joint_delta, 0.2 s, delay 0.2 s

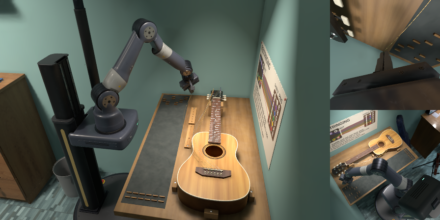R joints -41 46 85 33 29 66, 441 415 63, 11 45 -88, -76 -54 -37, 1. Torso joints 527. Base. Camera 569 -975 816, -18 82 -54, 98 19 -4

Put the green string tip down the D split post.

R506489488425486316499 B500500500
